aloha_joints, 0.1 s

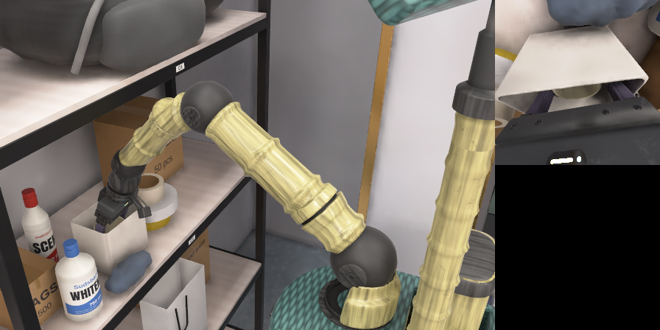R joints 5 51 -4 85 19 23 -28, 711 -72 1149, 39 3 -92, -7 100 0, 88. Torso joints 923. Camera -38 691 1887, 37 -79 -48, -91 -42 0
[0.094, 0.885, -0.072, 1.481, 0.340, 0.404, -0.493, 0.80, 0.923]

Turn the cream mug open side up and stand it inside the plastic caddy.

[0.083, 0.830, -0.088, 1.492, 0.331, 0.448, -0.478, 0.80, 0.923]
